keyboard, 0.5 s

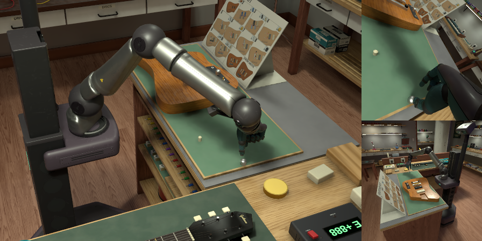R 218 905 1132, 0 100 0, 36 0 93, 17, tips 15 25 124, 15 69 126, 6 44 74, -9 40 66, -21 39 59. Base. Camera 1831, 1 58 81, 100 -2 0

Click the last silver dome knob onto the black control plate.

> f1 s2 q1
